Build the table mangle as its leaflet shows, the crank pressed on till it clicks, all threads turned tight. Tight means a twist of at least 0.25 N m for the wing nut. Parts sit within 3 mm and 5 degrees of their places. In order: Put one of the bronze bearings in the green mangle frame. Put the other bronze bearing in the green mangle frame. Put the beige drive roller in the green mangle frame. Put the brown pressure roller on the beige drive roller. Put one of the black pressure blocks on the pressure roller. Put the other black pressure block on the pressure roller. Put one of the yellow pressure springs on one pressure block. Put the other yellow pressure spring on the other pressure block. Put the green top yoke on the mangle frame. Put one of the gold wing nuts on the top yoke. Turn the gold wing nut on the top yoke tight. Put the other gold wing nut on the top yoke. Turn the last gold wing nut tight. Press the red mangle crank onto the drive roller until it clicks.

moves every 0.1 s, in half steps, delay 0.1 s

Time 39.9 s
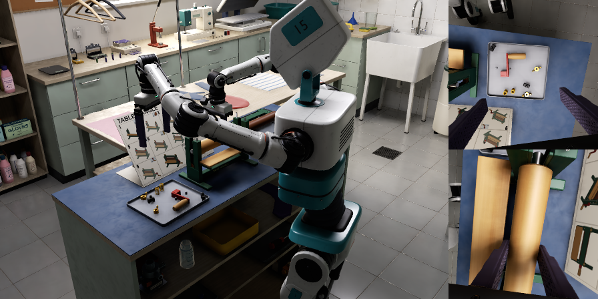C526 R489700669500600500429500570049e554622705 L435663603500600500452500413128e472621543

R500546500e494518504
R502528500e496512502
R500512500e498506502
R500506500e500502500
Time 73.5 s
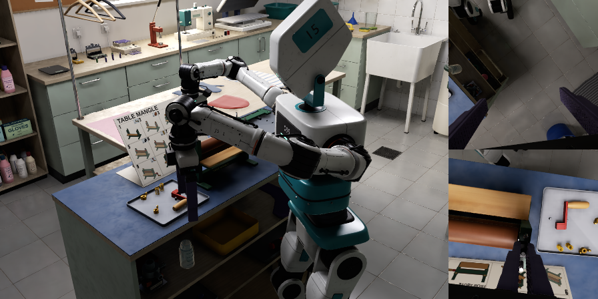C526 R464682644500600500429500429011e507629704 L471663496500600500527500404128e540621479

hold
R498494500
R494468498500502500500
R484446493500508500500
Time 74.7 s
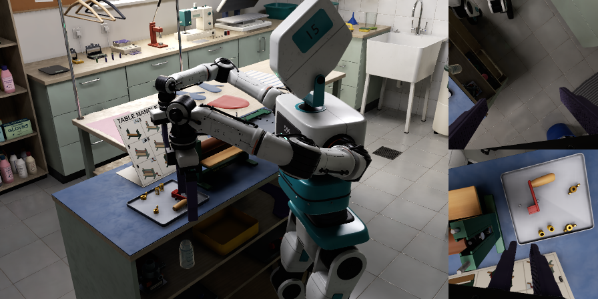C526 R442694634501600500409501459024e493627688 L471663496500600500527500404128e540621479

R455582479500522502500
R469556486498514502500
R482530493
R494510500500502502500
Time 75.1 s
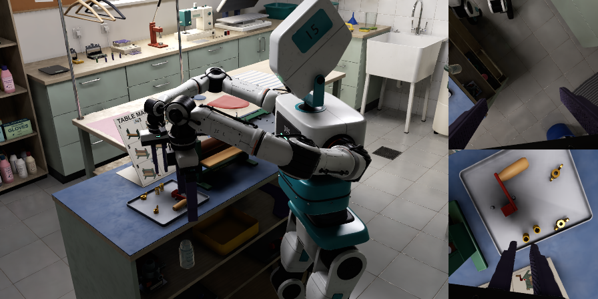C526 R432711629501600500403501475024e487634679 L471663496500600500527500404128e540621479

hold
hold
R500522498
R500542498500500502500
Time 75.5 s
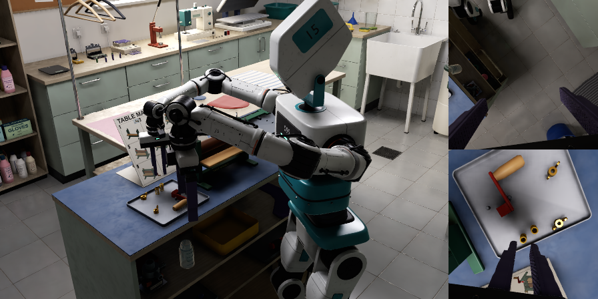C526 R431713629500600500403500475024e486635679 L471663496500600500527500404128e540621479

R502550500
R500544500
R500536500
R500526500
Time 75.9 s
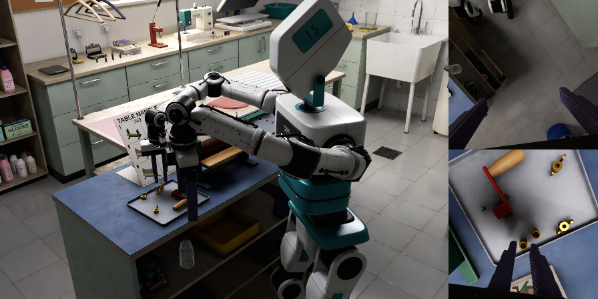C526 R431722629500600500403500475024e485639679 L471663496500600500527500404128e540621479

R500514500
hold
hold
R500500500500500500476
hold
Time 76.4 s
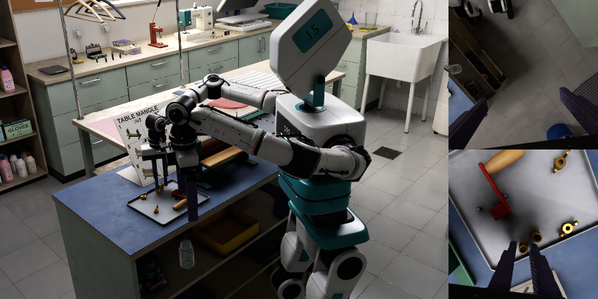C526 R431726629499600500403499475024e485640679 L471663496500600500527500404128e540621479

hold
hold
hold
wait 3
R502464500
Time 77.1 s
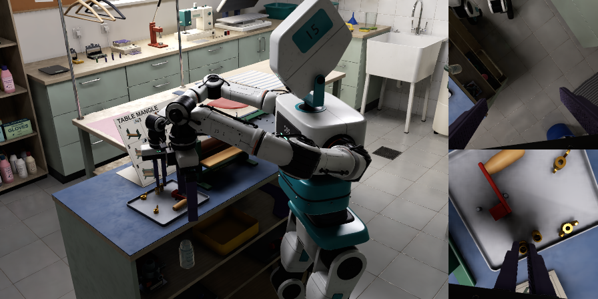C526 R431726629499600500403500475014e485640679 L471663496500600500527500404128e540621479

R506426502500498500500e511464509
R523400510500490500500e522452524
R543394519500480500500e533454541
R556392526500474498500
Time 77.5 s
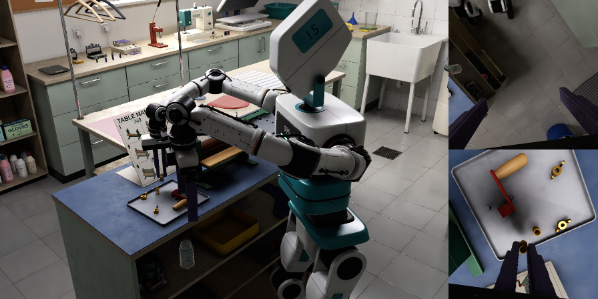C526 R433712630499600500404499472014e488634682 L471663496500600500527500404128e540621479

R562394529500470498500
R564394529500470498500
R566394529502470496500
R564398529502470496500e538472529
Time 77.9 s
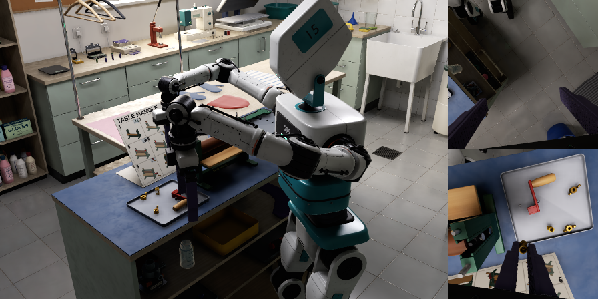C526 R446689636498600499412498453014e497627693 L471663496500600500527500404128e540621479

R562408529502470498500e536476527
R556442526500474498500e530490526
R547480521500478496500
R531518514500484496500
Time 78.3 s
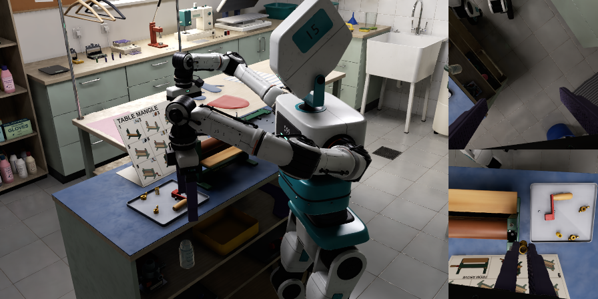C526 R459670641498600499424498435014e505623699 L471663496500600500527500404128e540621479

R518536507500492498500
R508528505
R502510502500498500500
R500502500
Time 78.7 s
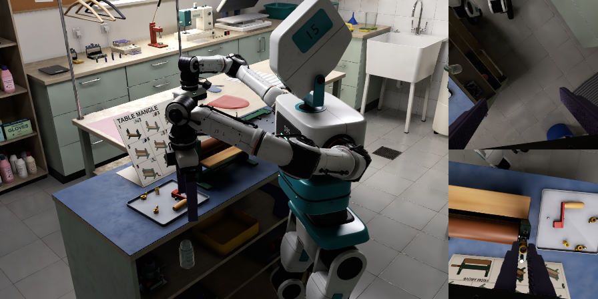C526 R464675644500600500429500430014e507626703 L471663496500600500527500404128e540621479

hold
hold
R498506500502502500500
R496512500
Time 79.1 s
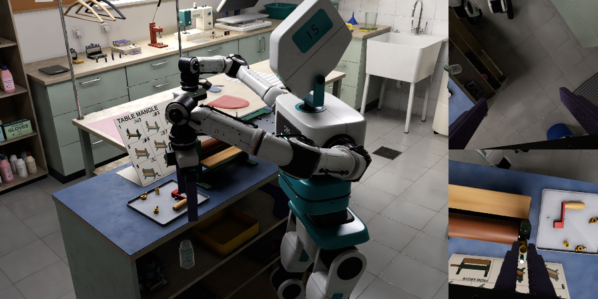C526 R464675644500600500430500429014e507626703 L471663496500600500527500404128e540621479

R498518500
R500524500
R500524500
R500522500
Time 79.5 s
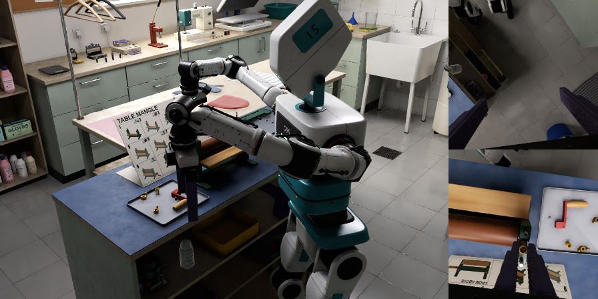C526 R464680644500600501429500429014e506627703 L471663496500600500527500404128e540621479

R500512500
hold
hold
R500500500500500500510
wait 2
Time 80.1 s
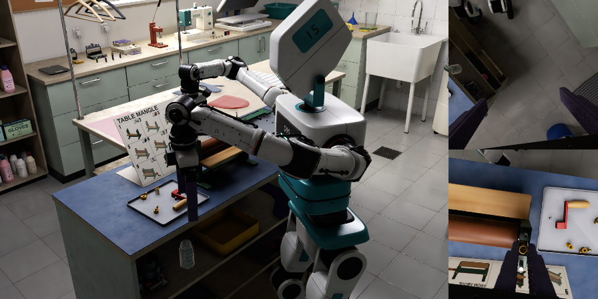C526 R464682644500600500429500429014e506629704 L471663496500600500527500404128e540621479

hold
R498484500
R496458498500502500500
R485450491500508500500
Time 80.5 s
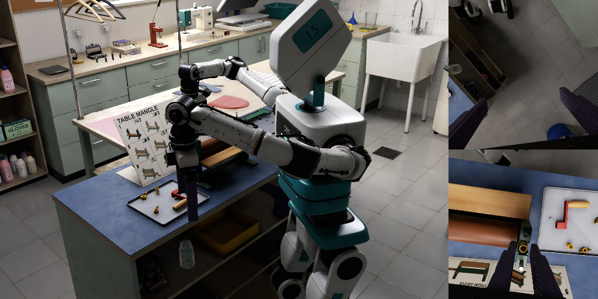C526 R463681644500600500429500430024e506628703 L471663496500600500527500404128e540621479

R466464477500514500500e482468467
R448498468500522500500
R438538463500526500500
R437568461500526500500
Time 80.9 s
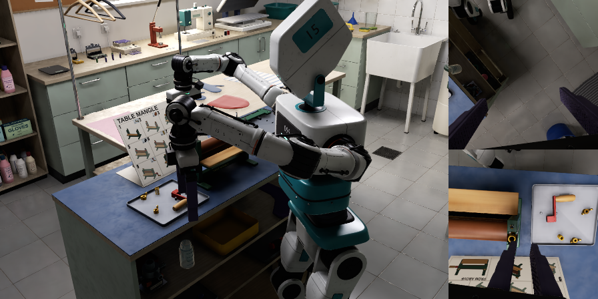C526 R457674640500600500422500437024e502623697 L471663496500600500527500404128e540621479

R437582461500526502500
R437588461500528502500
R437590463500528502500
R438590463498526502500e464526449
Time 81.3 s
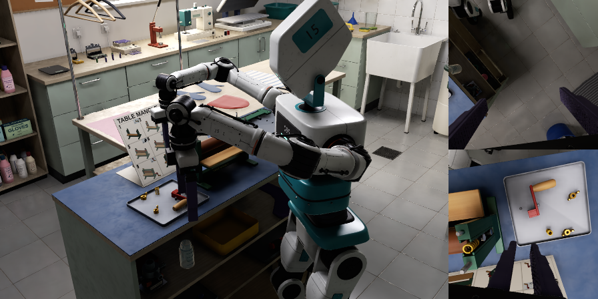C526 R443690631501600501411501454024e493626686 L471663496500600500527500404128e540621479

R440586464498524502500
R448572470500522504500
R462554477500516504500
R477532486498510502500
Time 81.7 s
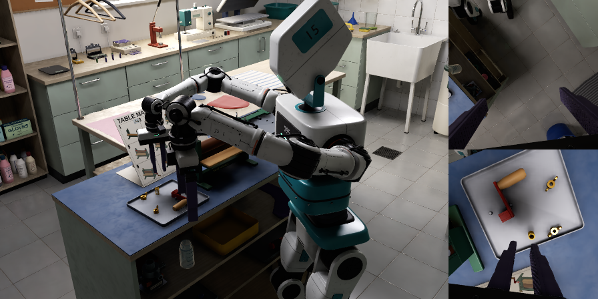C526 R431708624501600501404501472024e485633674 L471663496500600500527500404128e540621479

R490514495
R496504498500500502500
R500500500
hold
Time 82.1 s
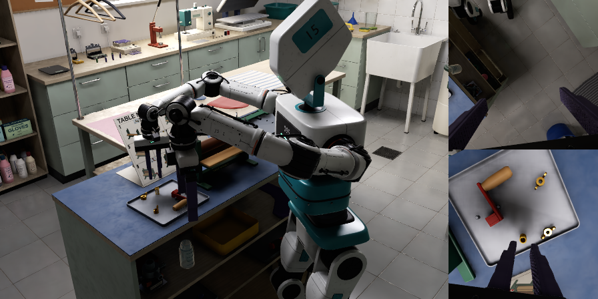C526 R427713622500600500403500476024e483635671 L471663496500600500527500404128e540621479

hold
R500520500
R500540500
R502550500
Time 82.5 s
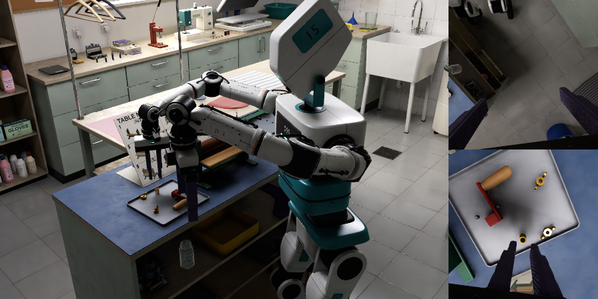C526 R427714622500600500403500476024e483636671 L471663496500600500527500404128e540621479

R500546500
R500536500
R500526500
R500514500
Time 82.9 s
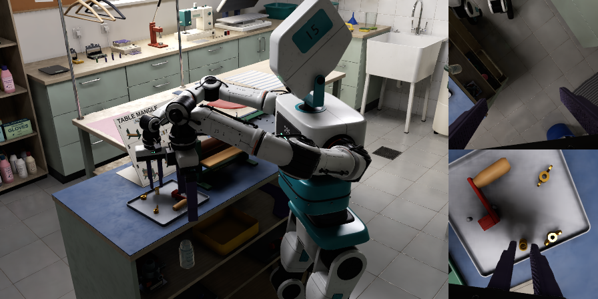C526 R428724622500600500403500476024e482640671 L471663496500600500527500404128e540621479

R500504500
hold
hold
R500500500500500500475
hold
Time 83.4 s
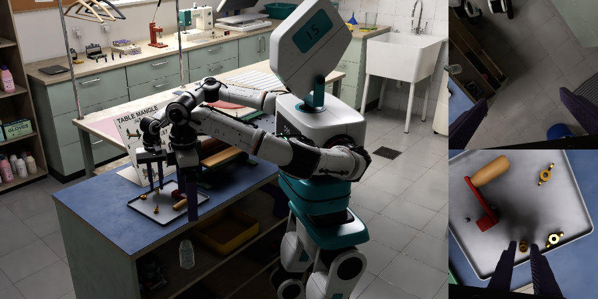C526 R428726622500600500403500476024e482641671 L471663496500600500527500404128e540621479

hold
hold
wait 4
R502466500
R506430498500496500500
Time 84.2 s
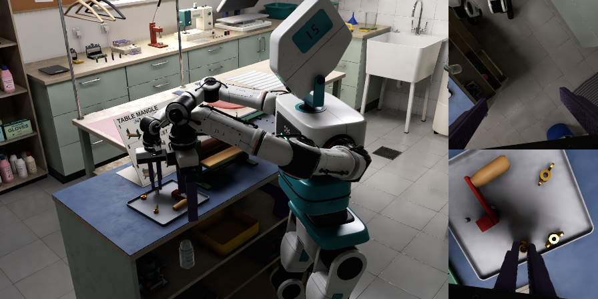C526 R428726622500600500403500476015e482641671 L471663496500600500527500404128e540621479

R526408496500480500500e517454519
R550404496500462500500e524448530
R567402495500450500500
R575406493500444498500
